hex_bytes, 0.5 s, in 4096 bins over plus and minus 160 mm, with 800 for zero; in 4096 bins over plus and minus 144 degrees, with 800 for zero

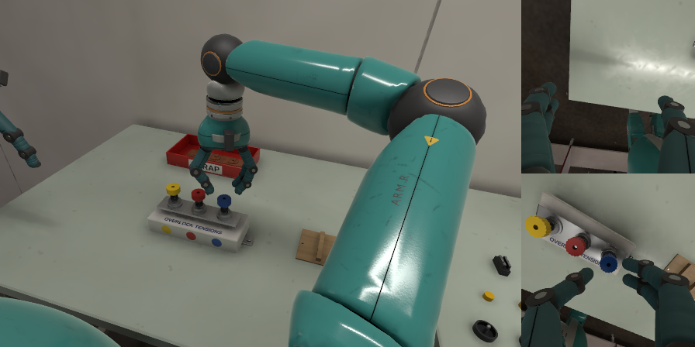R -48 350 485, -1 100 0, 96 1 29, 37, tips 0 -28 145, 12 26 146, -12 26 146. L -456 302 478, 0 100 0, 99 0 -15, 126, tips 0 75 145, 12 -74 147, -12 -74 147. Base. Camera 482, 4 55 84, 100 -6 0

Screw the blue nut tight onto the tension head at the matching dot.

6316DD4A6800800800AE58008008008008008008007F980E800800800800800800000800800800800800800800800800800800800
